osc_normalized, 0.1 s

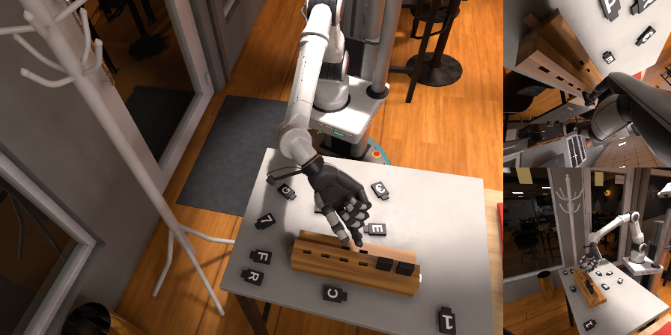R 698 376 1033, 66 75 -7, -50 37 -78, 29, tips 21 31 177, 22 101 178, 8 62 106, -15 57 94, -30 55 85. Base. Camera 1116 496 1900, -44 -42 -79, -56 82 -13

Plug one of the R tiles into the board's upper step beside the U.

[0.030, -0.049, -0.010, -0.148, -0.138, 0.134, 0.58, 0.000, 0.000, 0.000, 0.000, 0.000, 0.000, 0.000, 0.000, 0.000, 0.000, 0.000, 0.000, 0.000, 0.000, 0.000, 0.000, 0.000, 0.000]
